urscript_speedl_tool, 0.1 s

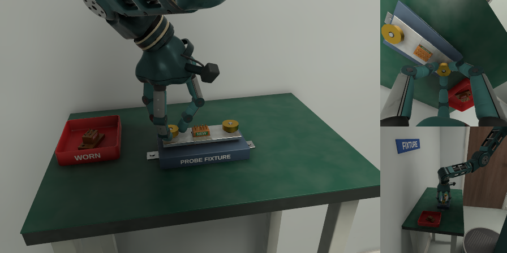R -45 268 487, 0 100 0, -95 0 -32, 23, tips 0 -20 152, 17 10 152, -17 10 152. Base. Camera 326, -2 48 88, 100 4 0

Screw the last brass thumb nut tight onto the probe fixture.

speedl(in_tool([0.000, 0.000, 0.000, 0.01, 0.00, -0.92]), a=5)
rq_move(214)
set_thumb([0.000, 0.000, 0.000])
set_index([0.014, 0.002, -0.008])
set_middle([0.000, 0.000, 0.000])
set_base([0.000, 0.000, 0.00])
